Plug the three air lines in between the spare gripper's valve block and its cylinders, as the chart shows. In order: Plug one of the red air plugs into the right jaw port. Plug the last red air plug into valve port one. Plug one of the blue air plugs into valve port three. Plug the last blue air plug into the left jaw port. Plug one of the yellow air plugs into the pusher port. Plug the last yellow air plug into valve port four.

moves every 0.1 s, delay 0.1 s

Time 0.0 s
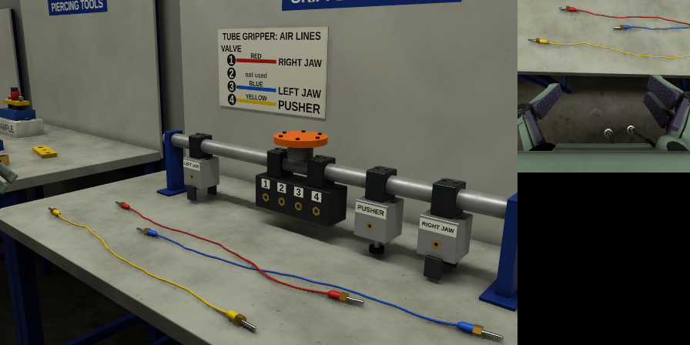C515 R373568489549576542572491431120e308603451

hold
B504498494
B513492480
B524483462
B534476448
B537474442
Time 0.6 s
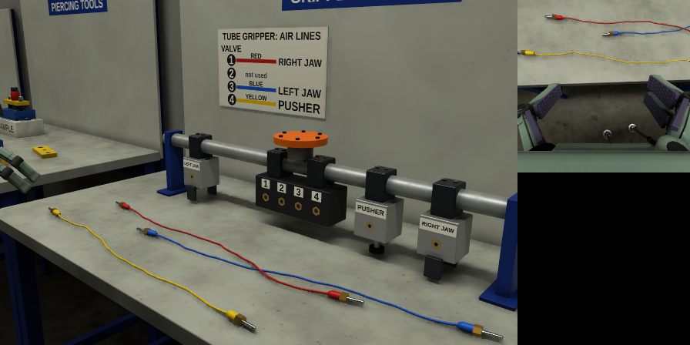C515 R389568490552576538567491426120e318603456

B536475444
B528481456
B516489475
hold
hold
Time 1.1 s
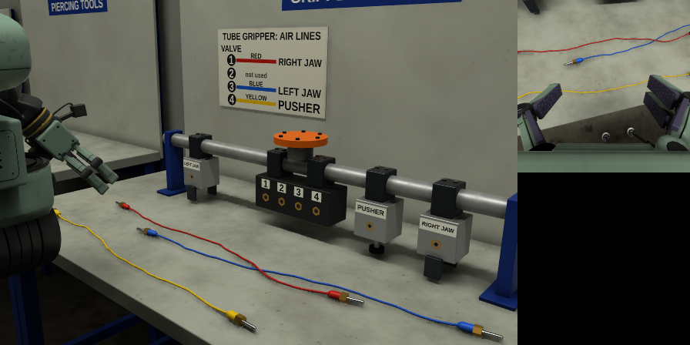C515 R424568490557577530555492417120e351603468

hold
hold
hold
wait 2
R501500500
R504500500498499499500
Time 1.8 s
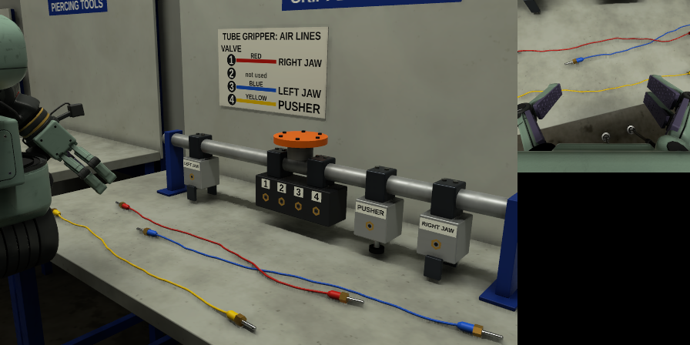C515 R423568490557576530556491417120e351603468

R508499501496498499500
R513498501493497499500
R518498501491496498500
R522498501489494497500e510489516
R526498501487493497500e513488519
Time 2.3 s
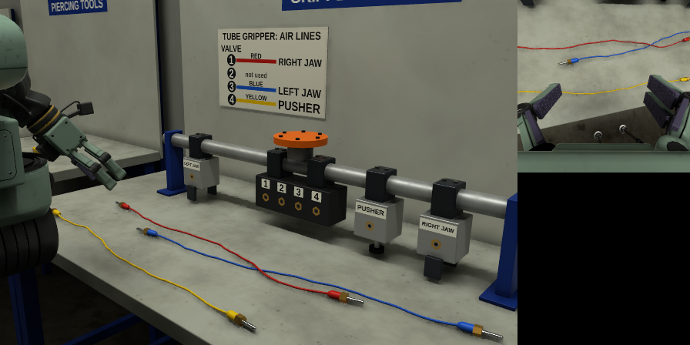C515 R428567490557578526559483421120e352600471

R530497499485492498500e515484522
R534498498483490499500e517481523
R538498496481488499500e520480524
R541499495480487500500e523479525
R543499492479486501500e525478525
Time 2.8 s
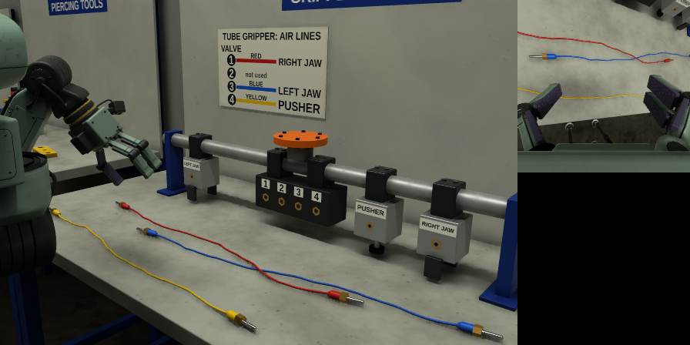C515 R444566490556582513570461439120e360592482

R545500490479484503500e528476525
R545501487480482504500e530475523
R546502485480481506500e535475523
R545503483480480507500
R546504480481478508500
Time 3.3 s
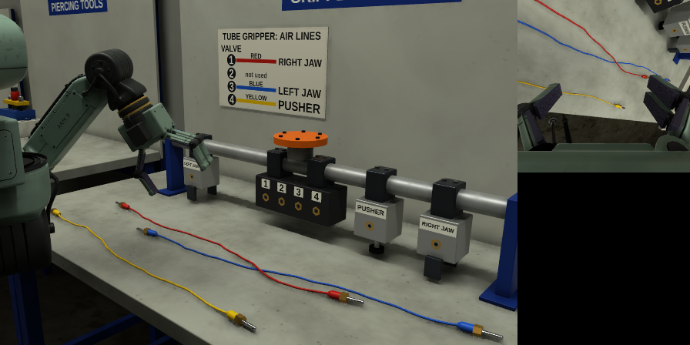C515 R467566484549587497585452479120e376579495

R544505479483477508500
R543506477484476509500
R539506477486476509500
R538506476487476509500
R535506477489477509500
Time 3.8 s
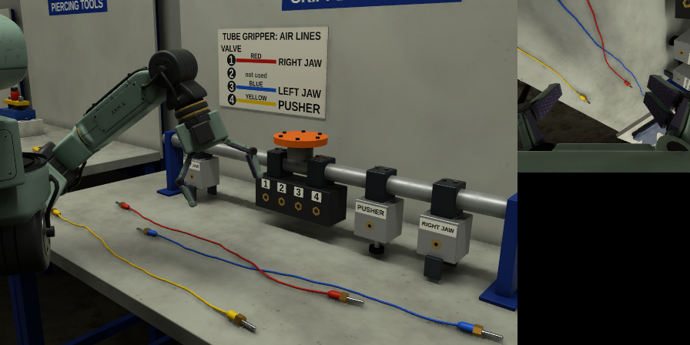C515 R489569473537592487590468529120e396564503

R532507477491478509500
R529507478492478508500
R526506479494478507500
R523505481495480507500
R520505483496483506500
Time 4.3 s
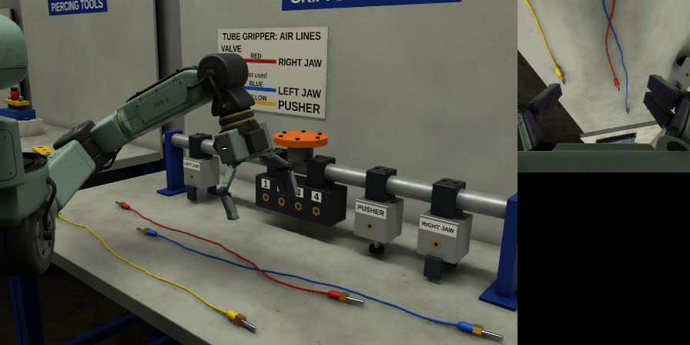C515 R505573461527595485574489567120e414553503

R517505485497485504500e519486496
R514504488497487503500e514487496
R511502490498490502500
R508502492499492502500
R505501495499495501500
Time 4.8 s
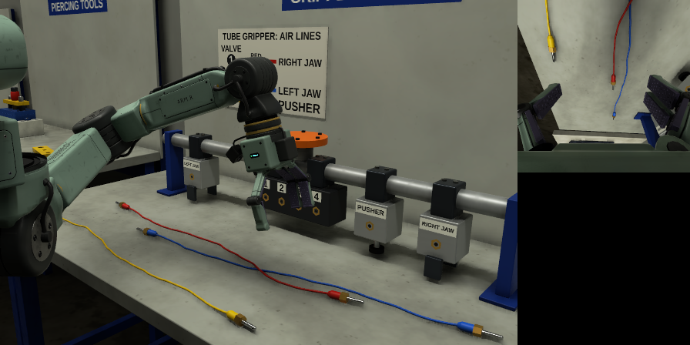C515 R514575454523596486555499584120e424546501

hold
hold
R500500500500500500500
hold
R501501499500500500460
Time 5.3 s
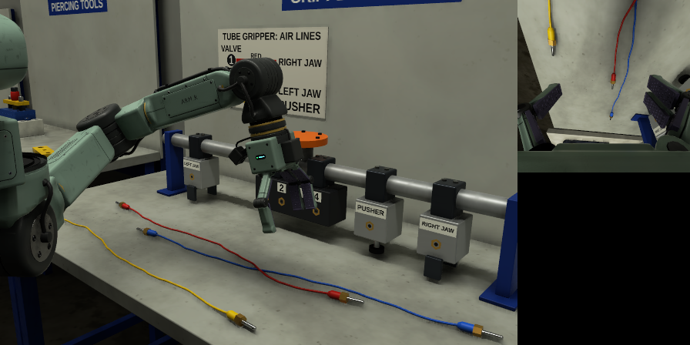C515 R515575453522597487551500586120e426545501

R506505498500500500460
R513511496500500500460
R522518493500500500460
R528522491500500500460
R531524490501500500460e527505495
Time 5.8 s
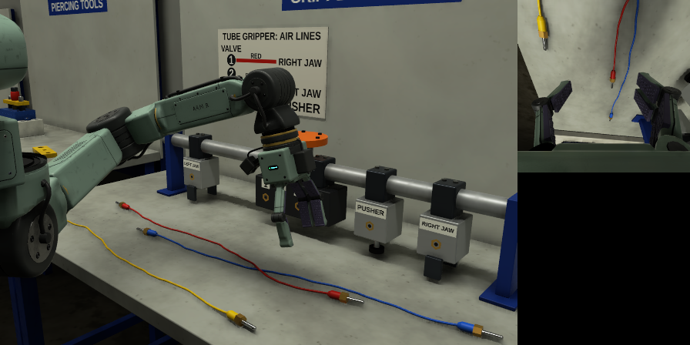C515 R522580450522597487551500586092e431547500

R529522491501500500460e525504494
R523517493500500499460e519504495
R515512496500500499461
R507505498
R502502499
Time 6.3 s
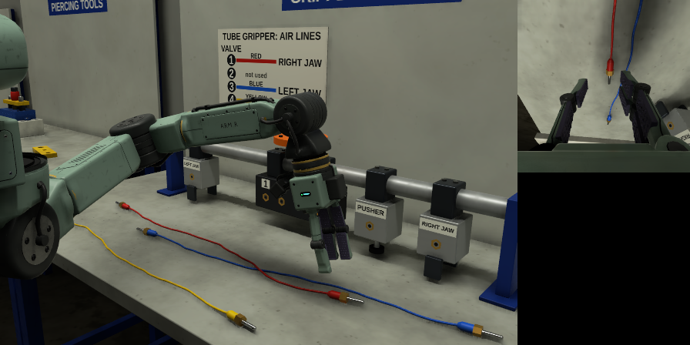C515 R533589447522597487551500586046e442549498

hold
hold
hold
R500510504
R500521507
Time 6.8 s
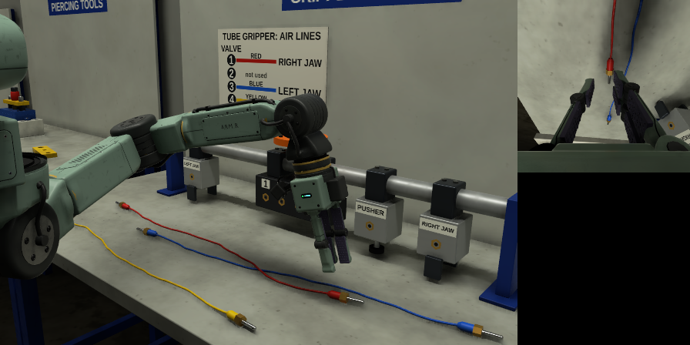C515 R533590447522597487551500586030e443550498

R501528509
R501529507500501500495
R502526504e498511502
R502521501
R502511500
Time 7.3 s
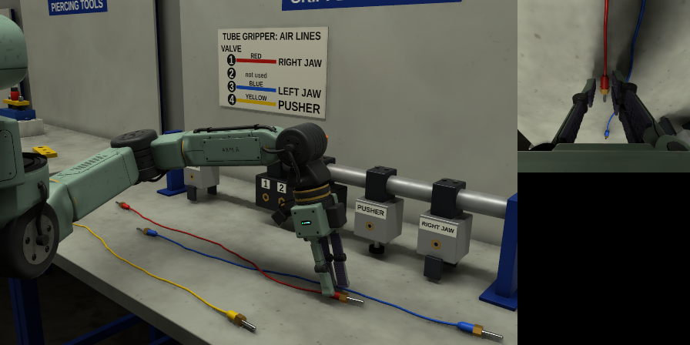C515 R534603450522597487552500586025e441557499

hold
hold
R500500500500500500475
hold
hold
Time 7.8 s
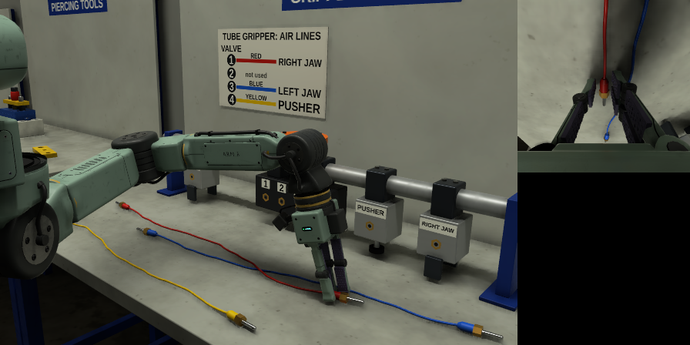C515 R534605450522597487552500586023e441558499

hold
hold
R500500500
hold
hold
